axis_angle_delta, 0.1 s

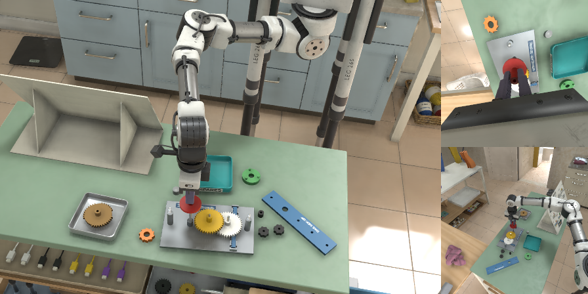R 783 -214 993, 0 -1 -100, -99 -17 0, 15. Base. Camera 1568 -24 2008, -69 -11 -72, -22 97 6

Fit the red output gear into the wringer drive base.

position: 0.1 -0.1 -2.8; rotation: -0.10 0.99 -0.10 0.1; gripper: 0.0
